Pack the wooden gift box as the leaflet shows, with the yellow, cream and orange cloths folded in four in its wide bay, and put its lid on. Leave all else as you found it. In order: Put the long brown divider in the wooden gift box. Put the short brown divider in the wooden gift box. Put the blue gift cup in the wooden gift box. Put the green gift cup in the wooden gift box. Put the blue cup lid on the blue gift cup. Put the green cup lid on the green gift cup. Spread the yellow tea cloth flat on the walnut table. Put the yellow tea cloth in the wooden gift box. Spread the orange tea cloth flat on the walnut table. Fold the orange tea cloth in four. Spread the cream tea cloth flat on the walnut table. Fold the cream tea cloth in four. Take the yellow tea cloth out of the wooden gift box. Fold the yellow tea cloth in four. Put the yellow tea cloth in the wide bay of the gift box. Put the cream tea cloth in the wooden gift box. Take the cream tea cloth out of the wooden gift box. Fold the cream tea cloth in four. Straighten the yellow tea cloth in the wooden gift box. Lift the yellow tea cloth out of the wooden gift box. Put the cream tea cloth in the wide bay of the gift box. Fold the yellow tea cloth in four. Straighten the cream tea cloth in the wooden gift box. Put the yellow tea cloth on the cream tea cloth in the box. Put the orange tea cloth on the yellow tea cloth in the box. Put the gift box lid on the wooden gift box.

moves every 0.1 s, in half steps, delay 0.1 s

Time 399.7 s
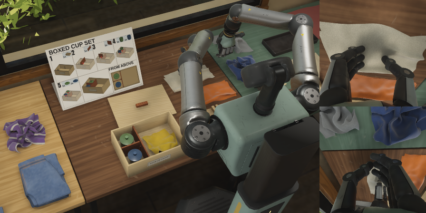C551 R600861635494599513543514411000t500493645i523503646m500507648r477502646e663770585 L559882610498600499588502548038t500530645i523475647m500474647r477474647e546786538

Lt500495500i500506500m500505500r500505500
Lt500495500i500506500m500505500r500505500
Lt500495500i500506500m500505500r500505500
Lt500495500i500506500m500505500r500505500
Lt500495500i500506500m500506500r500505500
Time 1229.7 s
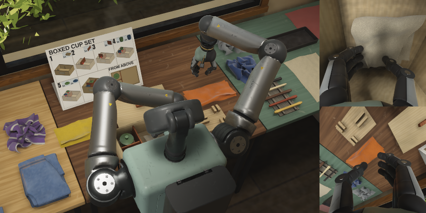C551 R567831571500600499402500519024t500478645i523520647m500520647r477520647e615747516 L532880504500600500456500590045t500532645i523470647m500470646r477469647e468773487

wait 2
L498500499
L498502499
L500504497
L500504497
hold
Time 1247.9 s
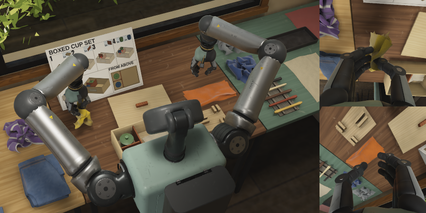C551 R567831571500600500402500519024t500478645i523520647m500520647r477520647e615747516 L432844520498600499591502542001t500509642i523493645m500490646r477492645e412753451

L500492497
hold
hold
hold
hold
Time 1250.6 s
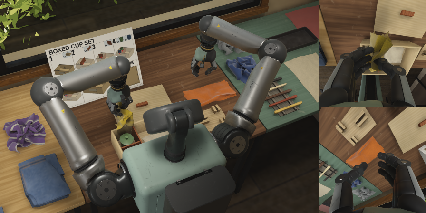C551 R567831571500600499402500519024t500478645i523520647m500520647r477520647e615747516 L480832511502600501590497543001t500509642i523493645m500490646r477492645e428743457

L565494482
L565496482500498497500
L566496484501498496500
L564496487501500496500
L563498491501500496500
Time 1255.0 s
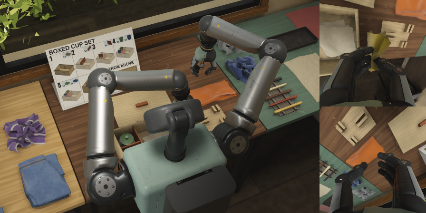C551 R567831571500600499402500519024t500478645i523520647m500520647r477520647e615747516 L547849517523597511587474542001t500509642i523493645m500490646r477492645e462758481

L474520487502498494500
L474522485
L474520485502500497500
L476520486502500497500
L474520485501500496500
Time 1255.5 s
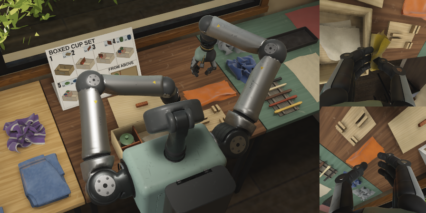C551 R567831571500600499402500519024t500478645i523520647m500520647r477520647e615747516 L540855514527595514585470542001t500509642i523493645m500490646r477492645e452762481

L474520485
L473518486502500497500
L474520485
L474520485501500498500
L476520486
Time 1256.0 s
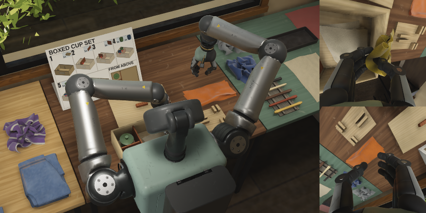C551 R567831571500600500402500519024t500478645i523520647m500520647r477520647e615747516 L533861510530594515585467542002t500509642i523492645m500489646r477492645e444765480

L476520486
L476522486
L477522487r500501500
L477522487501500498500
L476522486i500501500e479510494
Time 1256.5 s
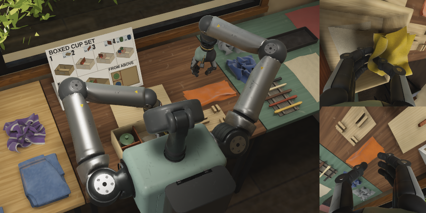C551 R567831571500600499402500519024t500478645i523520647m500520647r477520647e615747516 L527867507530594515584466542001t500509642i523493645m500490646r477492645e438769479

L476522486
L476520486
L476518486499500502500m500504499
L477516487i500501500
L479514488499500504500
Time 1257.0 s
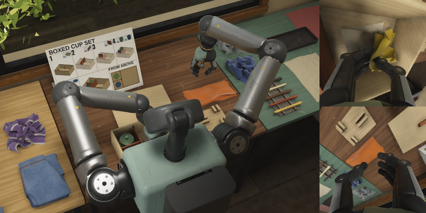C551 R567831571500600499402500519024t500478645i523520647m500520647r477520647e615747516 L521872504530594515584466542001t500509642i523493645m500490646r477492645e434771477

L483510489498500506500t500497499
L489506491498500506500r500501500
L492504494498500506500
L494502495496500505500
L494500495498500503500
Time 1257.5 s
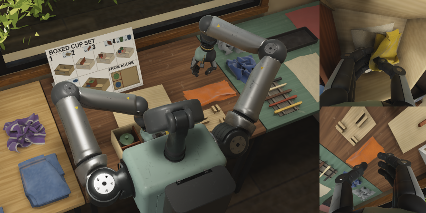C551 R567831571500600499402500519024t500478645i523520647m500520647r477520647e615747516 L517875502526596513586471542001t500509643i523493645m500490646r477492645e433771477

Lt500496499
hold
L498498499i500501500m500504499
Lr500501500
Li500502500m500505499
hold
Lt500497499i500501500m500504499
L500500497499500502500t500503500i500495500m500498499r500496500
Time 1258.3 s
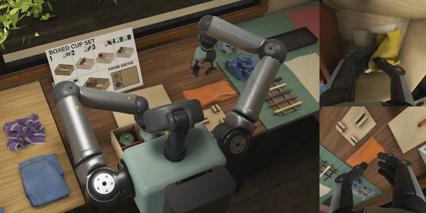C551 R567831571500600499402500519024t500478645i523520647m500520647r477520647e615747516 L516875502525596512586473543001t500509643i523494646m500490647r477493646e434771477

L498500496498500506500t500509502i500489501m500493500r500490501
L498498496495500509500t500511502i500488501m500491500r500489501
L500496497494500511500t500510502
L498498499494500513500
L498498496493500515500t500503500i500498500
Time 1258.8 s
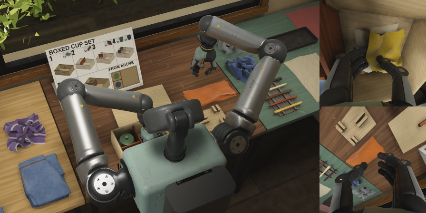C551 R567831571500600499402500519024t500478645i523520647m500520647r477520647e615747516 L515876502516598508588482544019t500519645i523482647m500482647r477482646e440769480

L498498496493500515500
L497498498494500513500
L498498496494500511500
L498498496494500511500
L497498498495500509500
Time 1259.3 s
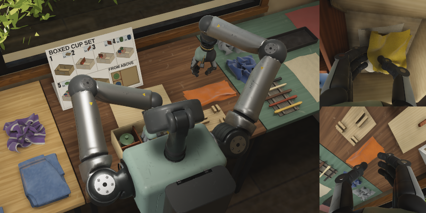C551 R567831571500600500402500519024t500478645i523520647m500520647r477520647e615747516 L514875501504600502589496544021t500520645i523481647m500481647r477481647e449766482

L500498497498500506500
L498498496499500504500
hold
L498498499499500502500
hold
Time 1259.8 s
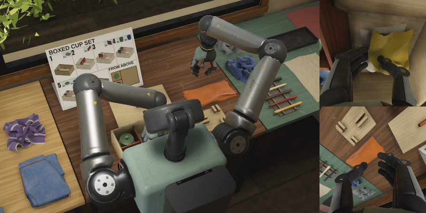C551 R567831571500600500402500519024t500478645i523520647m500520647r477520647e615747516 L514875501500600500590500545021t500520645i523481647m500481647r477481647e452766482

hold
L500500497
hold
L498496496500502503500
L498494496498502506500
L498492496497500508500
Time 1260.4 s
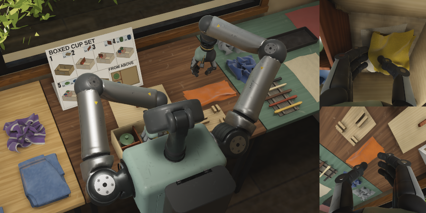C551 R567831571500600499402500519024t500478645i523520647m500520647r477520647e615747516 L514875501498600499590503544021t500520645i523481647m500481647r477481647e454765483

L497490495495498509500
L495484496495500509500
L495476496497500508500
L497466498
L500458497
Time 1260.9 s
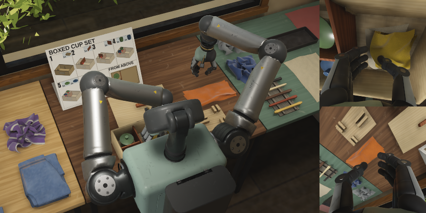C551 R567831571500600499402500519024t500478645i523520647m500520647r477520647e615747516 L513869500491599496589510544021t500520645i523481647m500481647r477481647e458761482

L501456498501500498500
L506456499501500496500
L509456502503500492500e490474484
L508460503503500492500
L507462501503502492500
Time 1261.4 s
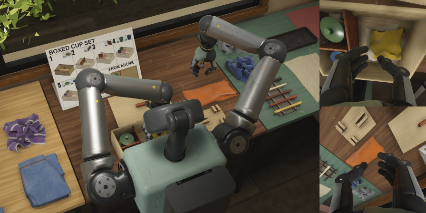C551 R567831571500600499402500519024t500478645i523520647m500520647r477520647e615747516 L515858501495600498589505544021t500520645i523481647m500481647r477481647e455754478

L506468502502500494500
L504474501501500496500
L503478500502500497500
L501484498
L501490498501500498500
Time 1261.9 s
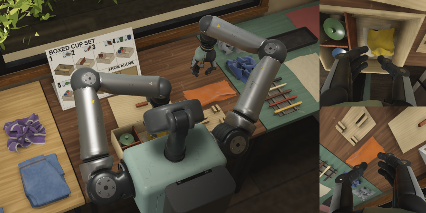C551 R567831571500600499402500519024t500478645i523520647m500520647r477520647e615747516 L516851502499600500590501544021t500520645i523481647m500481647r477481647e452752476

hold
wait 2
Lt500504500i500506498m500506498r500506498
hold
hold
Li500505498m500505498r500505498
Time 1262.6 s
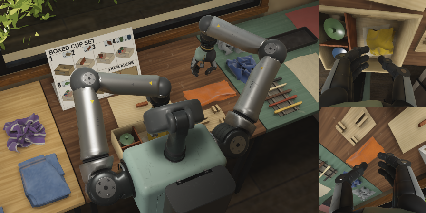C551 R567831571500600499402500519024t500478645i523520647m500520647r477520647e615747516 L516851502500600500590500544019t500523645i523486645m500486645r477486645e452751475

Li500505498m500505498r500505498
Li500505498m500505498r500505498
Li500505498m500505498r500505498
Li500505498m500505498r500505498
Li500505498m500505498r500505498
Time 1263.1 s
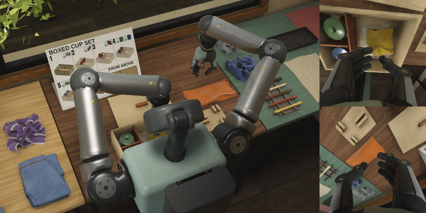C551 R567831571500600499402500519024t500478645i523520647m500520647r477520647e615747516 L516851502500600500590500544014t500524645i523492643m500492643r477492642e452751475

Li500505497m500504498r500505497
Li500505497m500504498r500505497
Li500505498m500504499r500504498
Lr500504499
L505502497i500503499m500503499r500503499
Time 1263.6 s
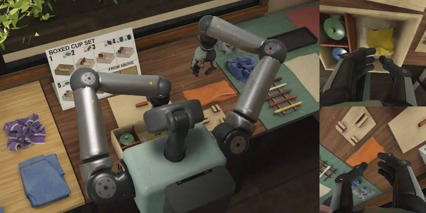C551 R567831571500600499402500519024t500478645i523520647m500520647r477520647e615747516 L516851502500600500590500544008t500524645i523499639m500498640r477499639e452751475

L511508496499500502500i500504499m500504499r500503499
L519514495i500504499r500504499
L525518494499500502500i500503499m500502499r500503499
L531522494499500504500
L535526492499500504500
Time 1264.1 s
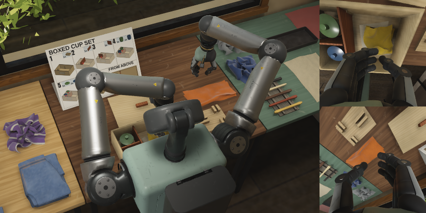C551 R567831571500600499402500519024t500478645i523520647m500520647r477520647e615747516 L521855501498600499590502544004t500524645i523504638m500502639r477504638e459754478

L536528493
L532530492499500502500
L521532493
L510532497500500503500
L504528498
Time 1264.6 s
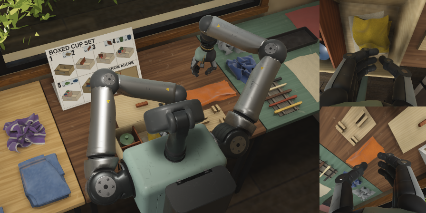C551 R567831571500600500402500519024t500478645i523520647m500520647r477520647e614747516 L529863500495600497590505544004t500524645i523504638m500502639r477504638e469759482

L501524496
L500518497
L500512497
hold
hold
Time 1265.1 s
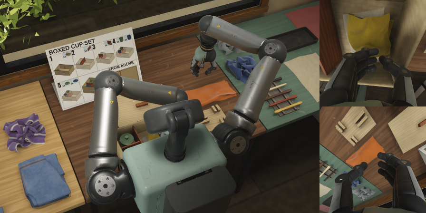C551 R567831571500600499402500519024t500478645i523520647m500520647r477520647e614747516 L530869500495600497590506544004t500524645i523504638m500502639r477504638e470762483

L498498499
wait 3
L497500495
L494502495501500498500
L491506493
L488508493500500497500
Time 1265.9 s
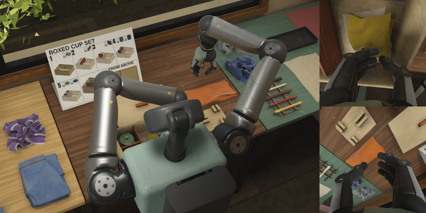C551 R567831571500600499402500519024t500478645i523520647m500520647r477520647e615747516 L529869500495600498590505544004t500524645i523504638m500502639r477504638e468763483

L491512495
L494518495501500498500
L498522496
L500520497
L500518497
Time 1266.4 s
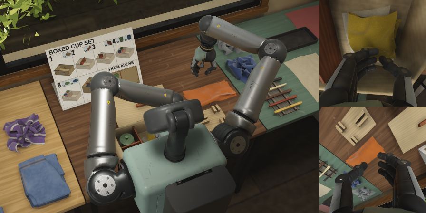C551 R567831571500600499402500519024t500478645i523520647m500520647r477520647e615747516 L528874499497600498590504544004t500524645i523504638m500502639r477504638e467766485

L500518497
L500514497
L500510497
L498508499
L498506499
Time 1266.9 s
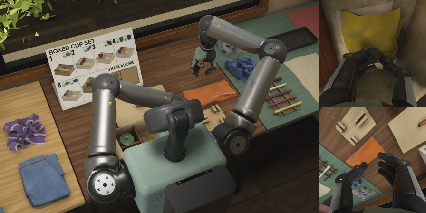C551 R567831571500600499402500519024t500478645i523520647m500520647r477520647e615747516 L528878499497600498590504544004t500524645i523504638m500503639r477504638e468768485

hold
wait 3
Li500495503m500495503r500495503
hold
Li500495503r500495503
Li500495503m500495503r500495503
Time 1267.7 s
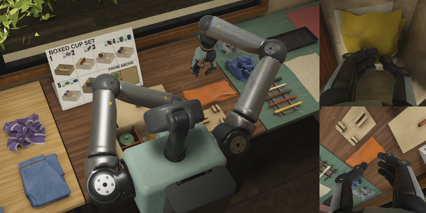C551 R567831571500600499402500519024t500478645i523520647m500520647r477520647e614747516 L528879499497600498590504544005t500524645i523500640m500501640r477500640e467768485

Li500495503r500495503
Li500495502m500495502r500495502
Li500495502m500495502r500495502
Li500495502r500495502
Li500495502m500495502r500495502
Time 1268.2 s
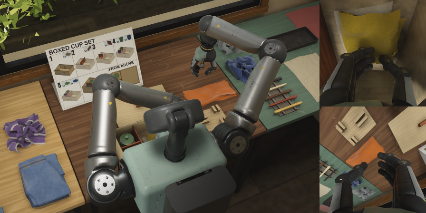C551 R567831571500600499402500519024t500478645i523520647m500520647r477520647e614747516 L528879499497600498590504544007t500524645i523494643m500498641r477494643e467768485

Li500495502m500495502r500495502
Li500494502r500494502
Lm500495502r500494502
Li500494502r500494502
Li500494502m500495503r500494502
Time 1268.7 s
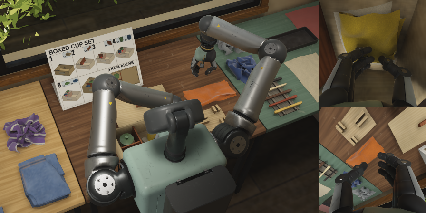C551 R567831571500600499402500519024t500478645i523520647m500520647r477520647e614747516 L528879499497600498590504544009t500523644i523488646m500496641r477487646e467768485

Lr500494502
Li500494502m500495503r500494502
Li500494502m500495503r500494502
Lm500495502r500494501
Li500494501m500495502r500494501
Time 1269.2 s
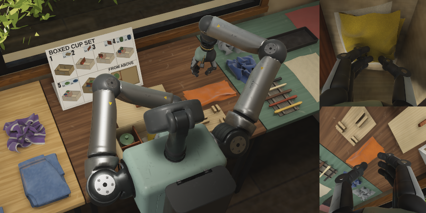C551 R567831571500600499402500519024t500478645i523520647m500520647r477520647e615747516 L528879499497600498590504544012t500523644i523483648m500492644r477481648e468768485

Li500494501m500494502r500494501
Li500494501r500494501
Li500494501m500494502r500494501
Li500494501r500494501
Li500494501m500494502r500494501
Li500494501r500494501
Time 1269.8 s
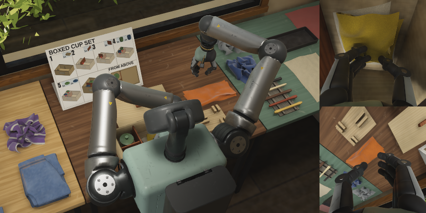C551 R567831571500600500402500519024t500478645i523520647m500520647r477520647e615747516 L528879499497600498590504544016t500522644i523478648m500488645r477475649e468768486

Li500494501m500494502r500494501
Li500494501r500494501
Li500494501m500494502r500494501
L498502496i500494501r500494501
Li500494501m500494502r500494501
Lr500494501
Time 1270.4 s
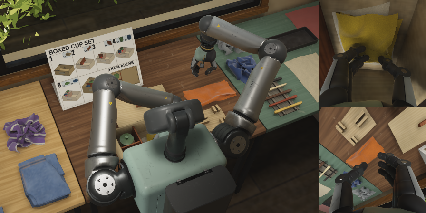C551 R567831571500600499402500519024t500478645i523520647m500520647r477520647e614747516 L528879499497600498590504544019t500521644i523475648m500485647r477469650e468768485

Li500494501m500494502r500495500
hold
Li500494501m500494502r500496500
L498500499499500502500i500494501m500494501r500495500
hold
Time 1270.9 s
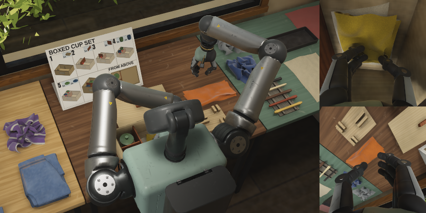C551 R567831571500600500402500519024t500478645i523520647m500520647r477520647e614747516 L528879499496600498590505544025t500522644i523471649m500479648r477464650e468768486

L498500496500500503500i500494501m500494501r500496500
L498500496499500504500i500494501m500494501r500496500
L500500497498500503500i500494501m500494501r500496500
L498500499498500503500i500494501m500494501r500496500
L498498499499498504500i500494500m500494501r500496499
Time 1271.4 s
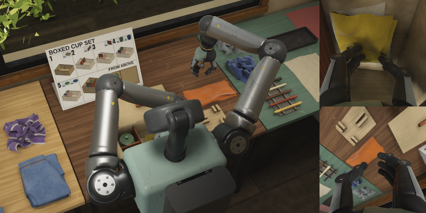C551 R567831571500600499402500519024t500478645i523520647m500520647r477520647e614747516 L528879499493600496590508544031t500523644i523466650m500474649r477459650e471768486

L500498497499498504500m500494501
L500498497498500503500i500495500m500494501r500497500
Li500495500m500494501r500496500
L498498499500500503500i500495500m500494501r500496500
L500498497500500503500m500495500r500497499
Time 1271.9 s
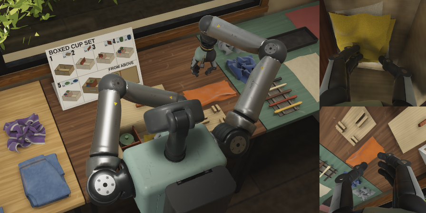C551 R567831571500600499402500519024t500478645i523520647m500520647r477520647e614747516 L528878499490599495589512544038t500523645i523460650m500467650r477454650e473768485

Li500496500m500496500r500497499
Li500496500m500496500r500497499
L498500499500500500500i500496499m500496500r500496499
Lm500496500r500496499
Li500497499r500496499
Li500496499m500496499r500496499
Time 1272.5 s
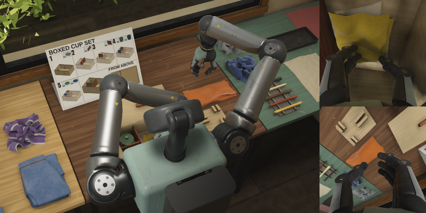C551 R567831571500600500402500519024t500478645i523520647m500520647r477520647e614747516 L528879499489599495589512544042t500523645i523455649m500463650r477449648e474768485

Li500495500m500496500r500496499
Lm500495500r500496499
Li500495499m500495500
Lr500498499
Lm500496499
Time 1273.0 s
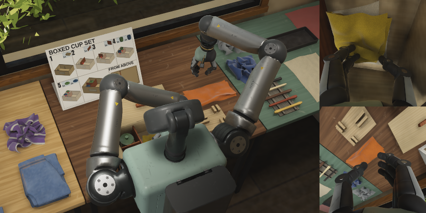C551 R567831571500600499402500519024t500478645i523520647m500520647r477520647e614747516 L528879499489599495589512544046t500523645i523450649m500460650r477444647e474768485

Li500496499m500496499
Li500495499m500496499
Lm500495500
Li500496499m500495499
Lm500495499
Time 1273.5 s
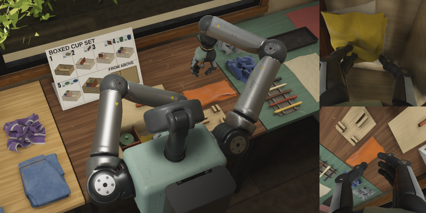C551 R567831571500600499402500519024t500478645i523520647m500520647r477520647e614747516 L528879499489599495589512544052t500524645i523445647m500454649r477443646e474768485

Lm500495499
Lm500495499
Lm500495499
Lm500495499
Lm500495499
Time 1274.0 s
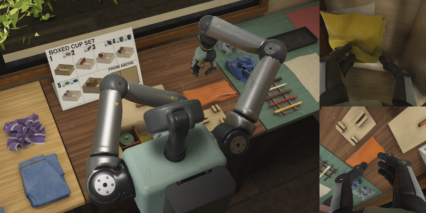C551 R567831571500600499402500519024t500478645i523520647m500520647r477520647e615747516 L528879499489599495589512544059t500524645i523443647m500448647r477443646e474768485

Lm500495499
hold
hold
hold
L500492497
L498482496501500498500
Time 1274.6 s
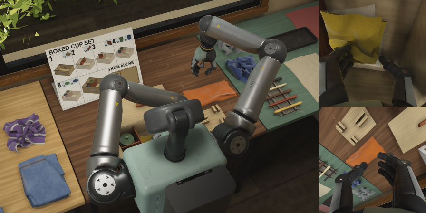C551 R567831571500600499402500519024t500478645i523520647m500520647r477520647e615747516 L528878499489599495589512544063t500524645i523443647m500443647r477443646e474768485

L495474496501500496500
L494468498502500494500
L491460498503500492500
L489454501505500494500
L486452502504500495500
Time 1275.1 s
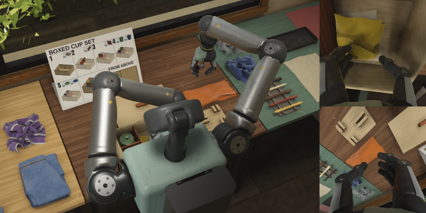C551 R567831571500600499402500519024t500478645i523520647m500520647r477520647e614747516 L526869499494600497590506544063t500524645i523443647m500443647r477443646e466762483

L485452503502500494500
L483454505e470470484
L479456507501500496500
L482460506
L483466505501500498500
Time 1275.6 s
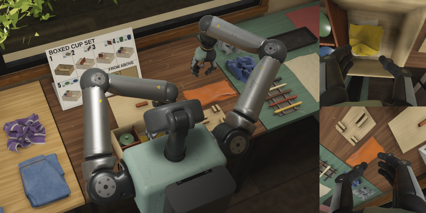C551 R567831571500600499402500519024t500478645i523520647m500520647r477520647e615747516 L522857502499600499590502544063t500524645i523443647m500443647r477443646e458755479

L486472504501500498500
L489476504501500498500
L492480501
L493486499
hold
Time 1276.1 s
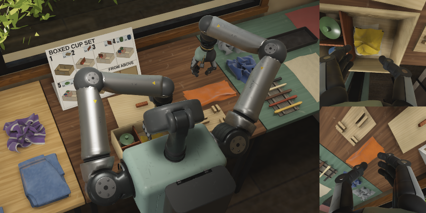C551 R567831571500600499402500519024t500478645i523520647m500520647r477520647e615747516 L519851503499600500590501544063t500524645i523443647m500443647r477443646e455751476

hold
L500498497
hold
Rt500499500i500502500m500501500r500502500 L497498498t500518500i500516500m500516500r500516500
R501500498500498500500t500495500i500505500m500505500r500505500 L487494497t500522500i500512500m500512500r500512500
R503504500500496500500t500492500i500508500m500508500r500508500 L475488496t500524500i500506500m500506500r500506500
R506508502500492500500t500489500i500511500m500511500r500511500 L460482496t500519500i500495500m500495500r500495500
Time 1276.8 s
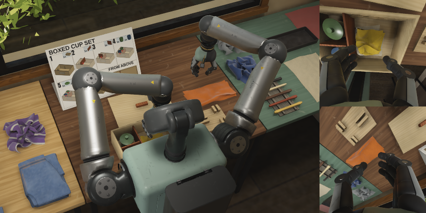C551 R567832572500600499402500517031t500475645i523524647m500524647r477524647e615747516 L516850503499600500590501544069t500541645i523454647m500454647r477454646e452751475

R509508505503490500500t500488500i500512500m500512500r500512500 L448476498t500516500i500491500m500491500r500491500
R511512506503488500500t500487500i500512500m500512500r500512500 L431470497t500514500i500489500m500489500r500489500
R513514506500486500500t500487500i500512500m500512500r500512500 L423466495t500514500i500489500m500489500r500488500
R515516507500484500500t500487500i500512500m500512500r500512500 L415470494500498500500t500513500i500488500m500488500r500488500
R515516510500484500500t500489500i500511500m500511500r500511500 L413476495500496500500t500514499i500488500m500488500r500488500
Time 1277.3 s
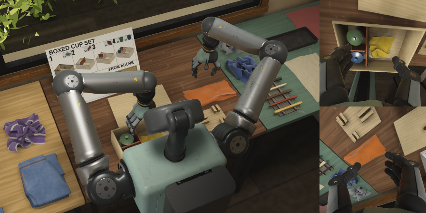C551 R571836574500600500400500505065t500458645i523541647m500541647r477541647e616749517 L497842502500600500589500545105t500562646i523439647m500439647r477438647e436747466

R514516508500486500500t500492500 L413486495500494500500t500510500i500488499m500490500r500490500e441492456
R514518508500486500500i500504499r500504499 L411492493500492500500t500508500i500491500m500491500r500492500
R517518508500484500500 L409494492500490500500t500506500i500495500r500495500
R514516508501484498500e503518510 L409494492500490500500
R514514508501484498500 L409494492500490503500
